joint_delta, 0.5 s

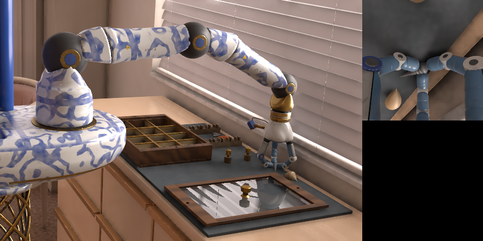R joints 3 77 -1 43 1 60 -3, 693 -41 8, 0 0 -100, 100 -1 0, 14, tips 0 -14 132, 13 8 132, -13 7 132. Torso joints 539. Base. Camera -343 -1397 614, 45 85 -27, 89 -45 7

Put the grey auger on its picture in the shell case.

R500485500510500504500486t500504498i494497496m506497497 B500500500
